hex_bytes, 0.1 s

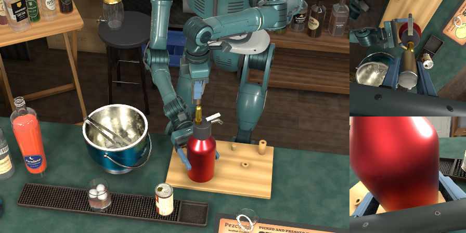R 73 1383 1218, 42 26 -87, -90 0 -44, 90. L 49 1090 1225, 0 100 1, 13 1 -99, 28. Base. Camera 1467, -1 70 72, 100 1 0

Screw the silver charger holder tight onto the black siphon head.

8008008008008008003BD7DE8127FF7FD7FE7F5FD4800800800
